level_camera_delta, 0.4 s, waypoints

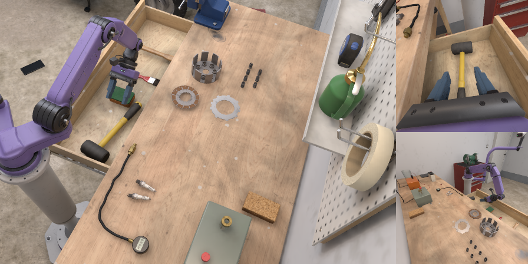R -212 1117 791, -28 62 -73, -92 4 38, 56. Camera 1260, 8 86 51, 100 -9 0

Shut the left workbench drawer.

R419492544497440501463
